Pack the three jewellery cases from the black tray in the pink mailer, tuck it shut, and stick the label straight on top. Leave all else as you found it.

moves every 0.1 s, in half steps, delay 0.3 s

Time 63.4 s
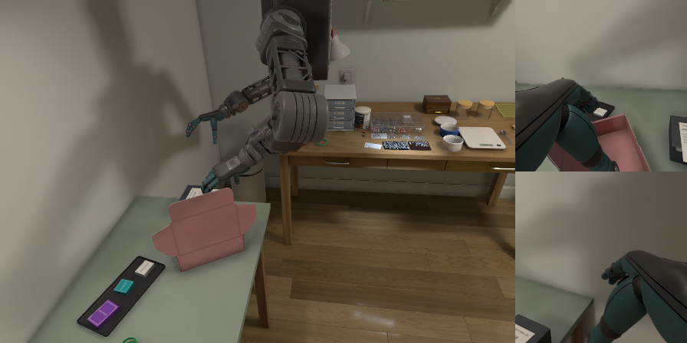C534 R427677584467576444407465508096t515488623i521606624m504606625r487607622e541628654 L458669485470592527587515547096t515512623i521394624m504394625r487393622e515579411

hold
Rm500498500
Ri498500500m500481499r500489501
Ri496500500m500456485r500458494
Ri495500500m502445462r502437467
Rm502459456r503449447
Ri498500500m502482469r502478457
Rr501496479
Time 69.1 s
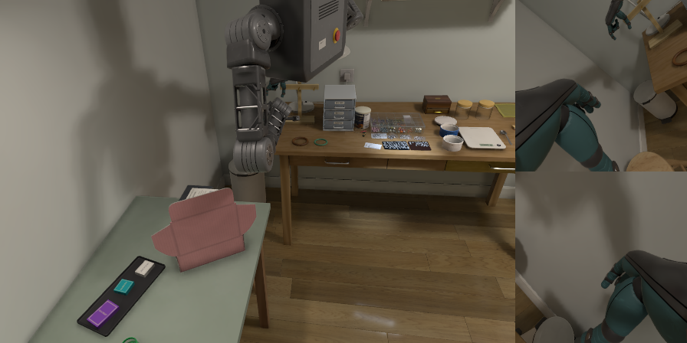C534 R509687720479595523402480495048t515503625i515589625m506544574r490540566e594584674 L494676585472594518522525406096t515512623i521394624m504394625r487393622e488631465

B500500490
B500500488
B500500487
B500500486
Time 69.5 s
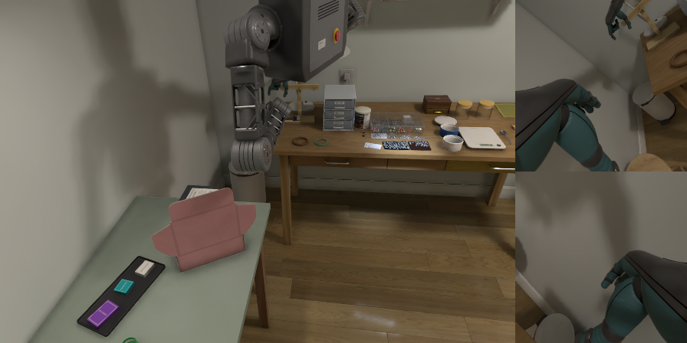C534 R512687720480595524402480497048t515503625i515589625m506544574r490540566e597584673 L494676586473594519520525405096t515512623i521394624m504394625r487393622e486631466

B500500485
B500500484
B500500483
B500500483
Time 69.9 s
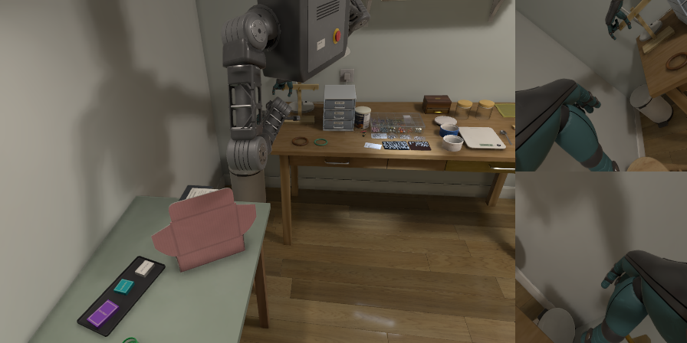C534 R518687721480595524402480500048t515503625i515589625m506544574r490540566e602584670 L496676587473594520517525405096t515512623i521394624m504394625r487393622e483631467

B500500483
B500500483
B500500482
B500500482
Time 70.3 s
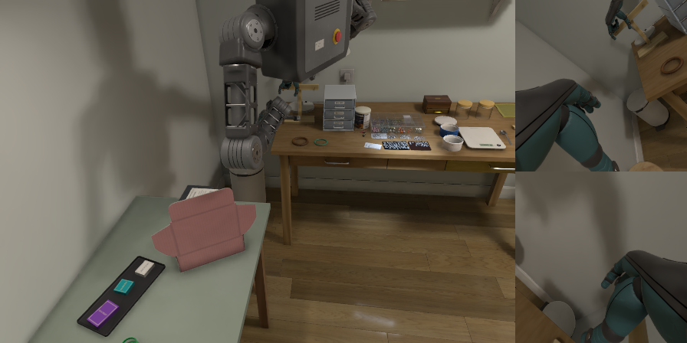C534 R528687721482595525402480506048t515503625i515589625m506544574r490540566e608584666 L498676589474594521511525404096t515512623i521394624m504394625r487393622e479631470

B500500483
B500500484
B500500484
B500500485
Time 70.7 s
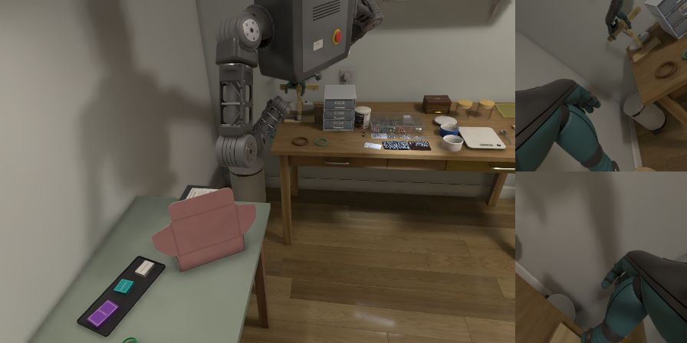C534 R537687721483595526403480511048t515503625i515589625m506544574r490540566e614584662 L500676591476594522506525403096t515512623i521394624m504394625r487393622e474631473

B500500486
B500500488
B500500489
B500500490
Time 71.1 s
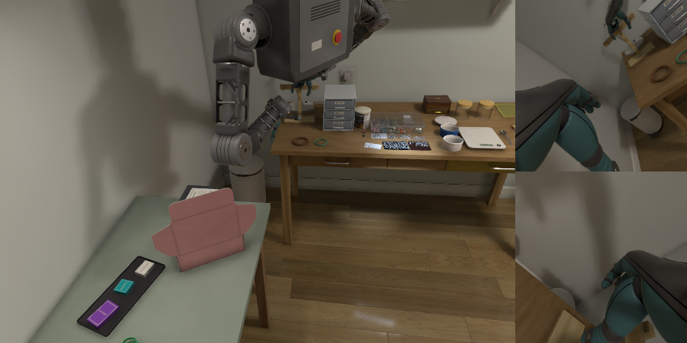C534 R546687720484595527403480516048t515503625i515589625m506544574r490540566e619584658 L502676593477594524501525403096t515512623i521394624m504394625r487393622e471631476

B500500491
B500500492
B500500494
B500500496
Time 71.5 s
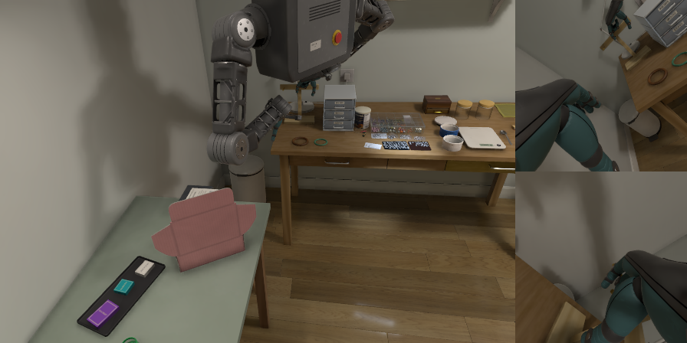C534 R552687720485595528404480519048t515503625i515589625m506544574r490540566e623584655 L504676593477594524498525403096t515512623i521394624m504394625r487393622e468631478

hold
hold
hold
B500500499
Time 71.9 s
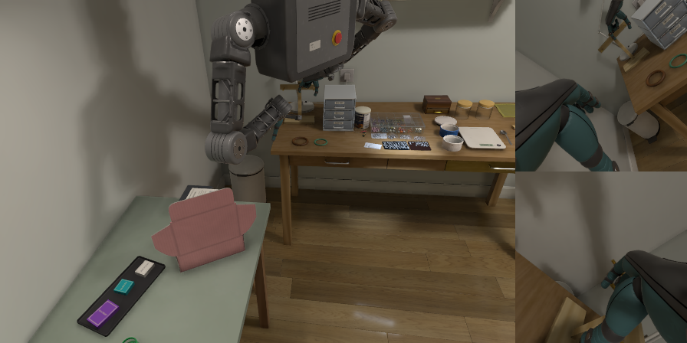C534 R555687719486595528404480521048t515503625i515589625m506544574r490540566e625584653 L505676594478594525496525403096t515512623i521394624m504394625r487393622e467631479

B500500498
B500500497
B500500497
B500500497
B500500496
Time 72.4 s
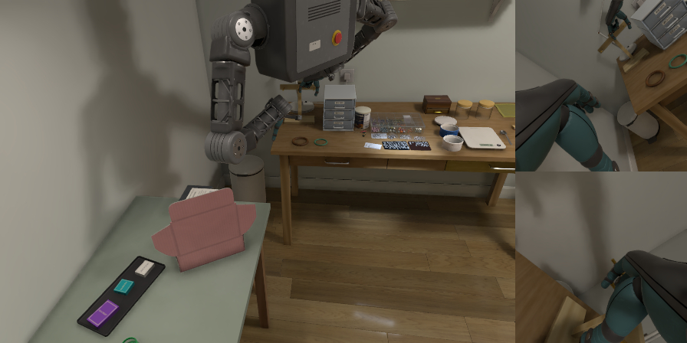C534 R555687719486595528404480521048t515503625i515589625m506544574r490540566e625584653 L505676594478594525496525403096t515512623i521394624m504394625r487393622e467631479

B500500495
B500500495
B500500495
B500500494
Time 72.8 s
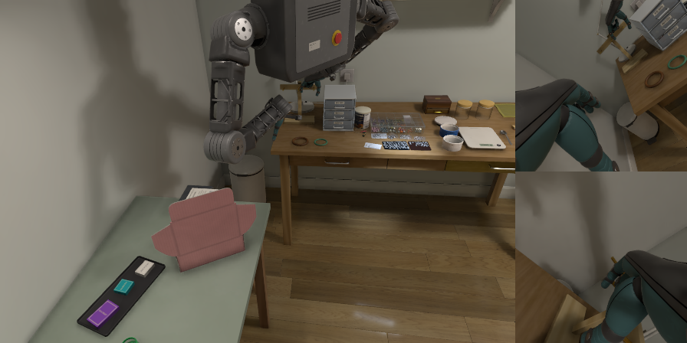C534 R557687719486595528405480522048t515503625i515589625m506544574r490540566e626584652 L505676594478594525495525403096t515512623i521394624m504394625r487393622e466631480

B500500493
B500500493
B500500493
B500500493
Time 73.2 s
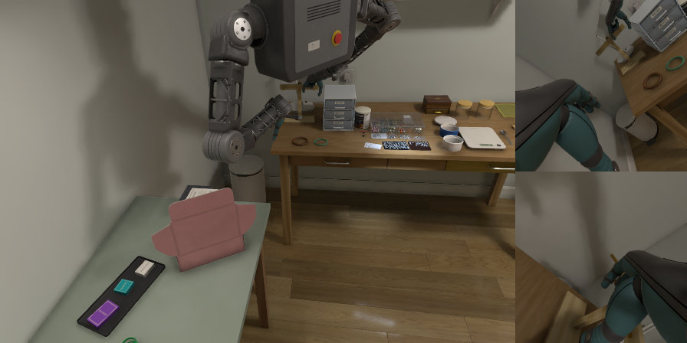C534 R560687719487595528405480524048t515503625i515589625m506544574r490540566e628584650 L506676595479594526493525403096t515512623i521394624m504394625r487393622e465631481

B500500492
B500500492
B500500492
B500500491
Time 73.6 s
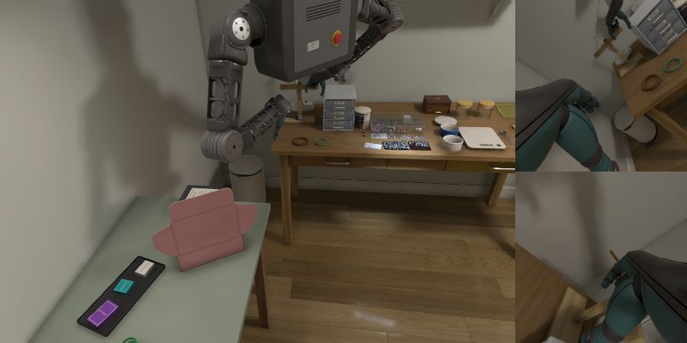C534 R564687718487595529406480526048t515503625i515589625m506544574r490540566e630584648 L507676595479594526491525403096t515512623i521394624m504394625r487393622e463631482

B500500491
Rt498494499 B500500491
Rt498491499 B500500491
Rt497487499 B500500491
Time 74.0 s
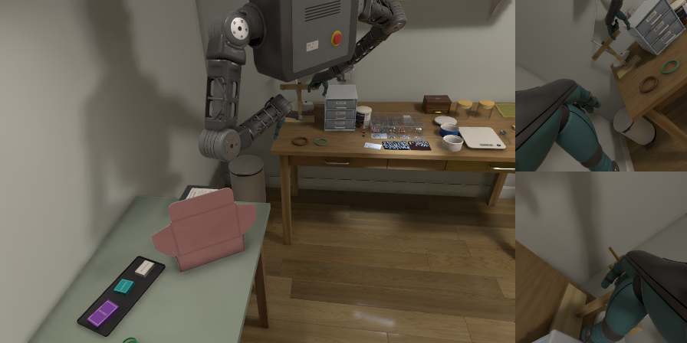C534 R568687717488595529406479529042t517509625i515589625m506544574r490540566e633584646 L508676596480594527488525404096t515512623i521394624m504394625r487393622e462631484

Rt496484499 B500500491
Rt496480499 B500500491
Rt495476498 L504500499 B500500491
Rt495471498 B500500491
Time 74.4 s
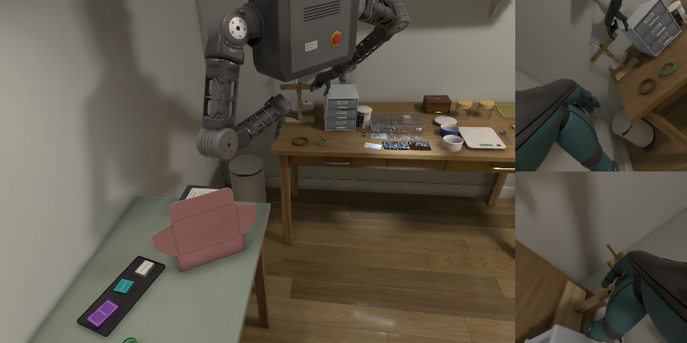C534 R571687716488595529407479531035t517517624i515589625m506544574r490540566e635584643 L509675597481594527486525404096t515512623i521394624m504394625r487393622e460631486

Rt495466497 B500500491
Rt495462496 B500500491
Rt495458495 B500500491
Rt495455494 B499500492
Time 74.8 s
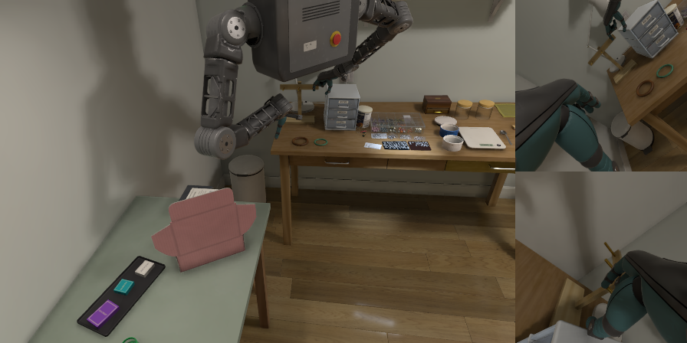C534 R574685715488595530408478533030t517522624i515589625m506544574r490540566e637584640 L510675597481594528483525405096t515512623i521394624m504394625r487393622e458631488

R531522492t495455494 B499499492
Rt495455494 B500499493
Rt495455495 B500500493
Rt494455496 L506500495500500500500 B500500493
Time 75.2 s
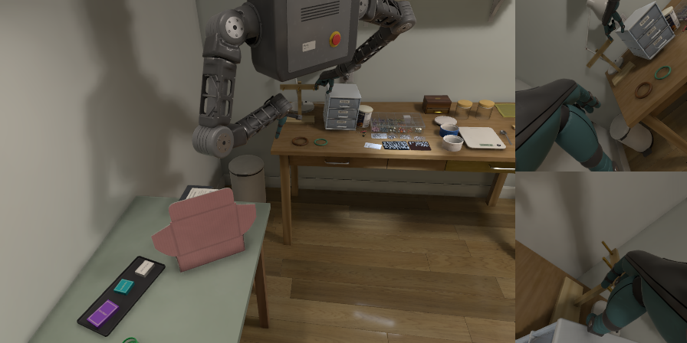C534 R577684714488595530409477535025t518526624i515589625m506544574r490540566e640583638 L511675598482594528481525405096t515512623i521394624m504394625r487393622e457631490

Rt494456497 L507500496 B500500494
Rt493456498 B500500495
Rt493457499 B500500495
Rt492457500 B500500495
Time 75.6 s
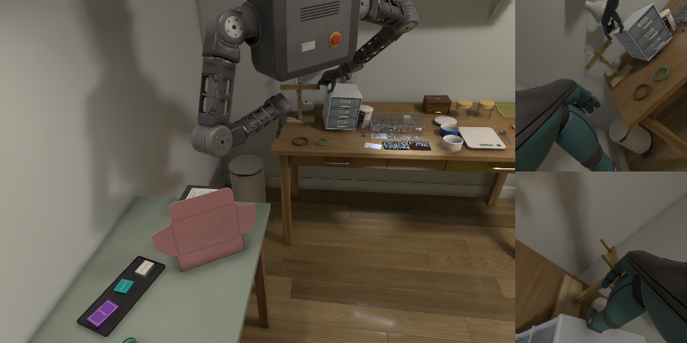C534 R580684713489595530410477537020t521532622i515589625m506544574r490540566e642583636 L512675599482594529479525405096t515512623i521394624m504394625r487393622e456631491

Rt491458500 B500500496
Rt490458501 B500500497
Rt495483499 B500500498
Rt499491500
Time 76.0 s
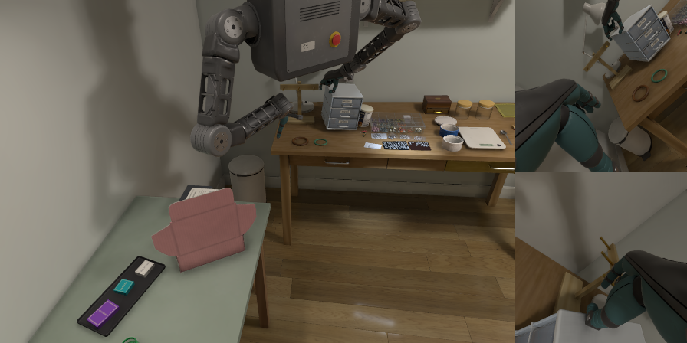C534 R583684712490595530411478539022t523530621i515590625m506544574r490540566e643583634 L513675599483594529478525406096t515512623i521394624m504394625r487393622e455631492

Rt501495501 B500500500
hold
Rt504496500 B500500498
B500501493
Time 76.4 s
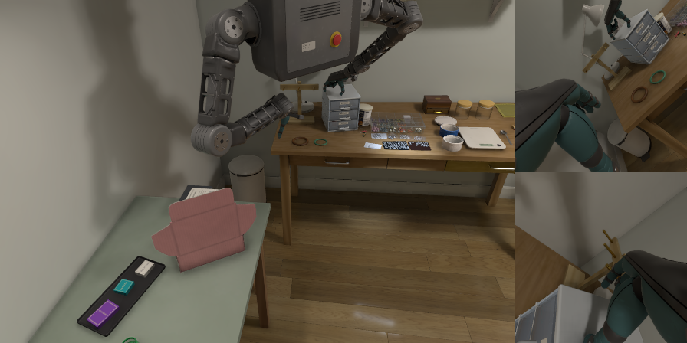C534 R588686711493595530410480540050t512501622i515590625m506544574r490540566e644583633 L514675599483594529477525406096t515512623i521394624m504394625r487393622e454631493

R503512497501500502500t505496500 B500501484
Rt506495500 B501500473
B501499463
B500500455
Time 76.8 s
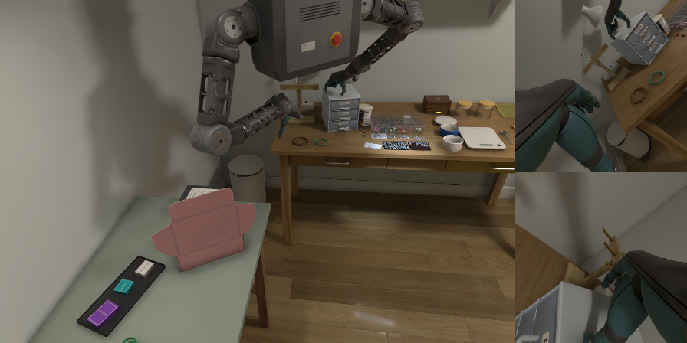C534 R590686711493595530411480541049t512503622i515590625m506544574r490540566e645583632 L515675599483594529476525406096t515512623i521394624m504394625r487393622e454631494

Rt505493500 B499500447
Rt503494500 B500500440
Rt498504502 B500500434
B500500429
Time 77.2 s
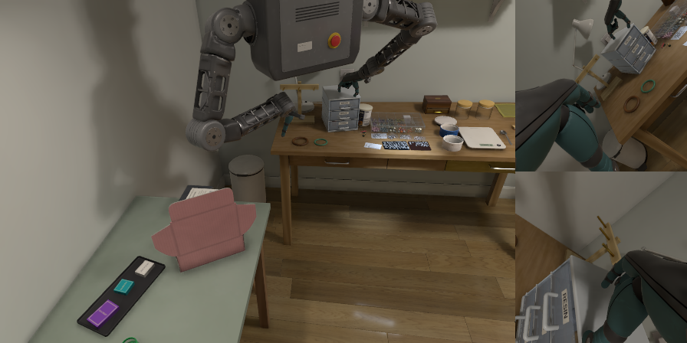C534 R606686705496595531415480550047t515504622i515590625m506544574r490540566e653583619 L520675600486594531466525409096t515512623i521394624m504394625r487393622e448631502

Rt497505502 B500500424
B500500421
B500500420
B500500420
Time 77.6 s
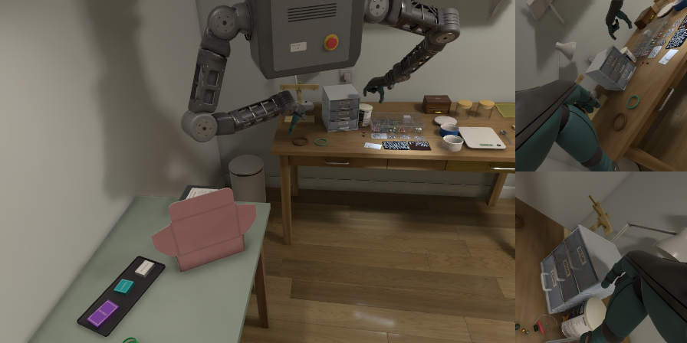C534 R639687683502595531429480567050t516502624i515590625m506544574r490540566e664584593 L531675601494594533447525419096t515512623i521394624m504394625r487393622e441631519

B500500421
B500500423
B500500426
B500500431
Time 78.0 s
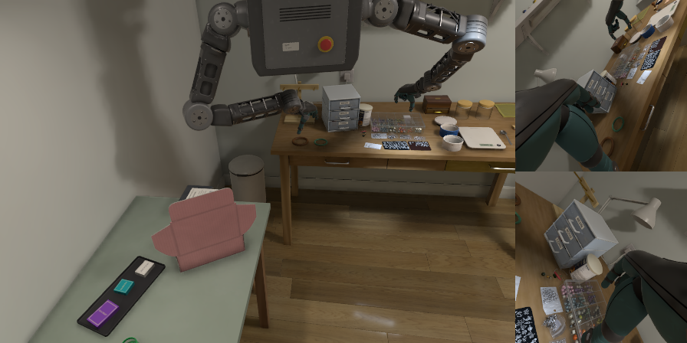C534 R665687657509595530445479581048t515504625i515590625m506544574r490540566e670584560 L542675600501594534431525432096t515512623i521394624m504394625r487393622e436631542

B500500437
B500500444
B500500451
B500500459
